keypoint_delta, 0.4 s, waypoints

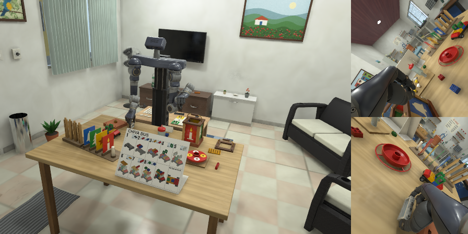R -335 881 1962, 0 100 0, -27 0 -96, 40, tips 15 7 125, 16 80 125, 6 45 62, -10 43 56, -22 42 51. L 80 663 1884, -2 88 -48, 56 41 72, 0, tips 15 -39 124, 24 -51 126, 6 -50 125, -10 -40 66, -22 -39 59. Base. Camera 906, 2 37 93, 100 -6 0

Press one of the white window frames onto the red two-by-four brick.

R500474500495501485503501514t501520498i502480497m500500500r500499500l501499500 L455506487492502506491503507t501489497i498505498m500505498r500500498l501500498 B500500500
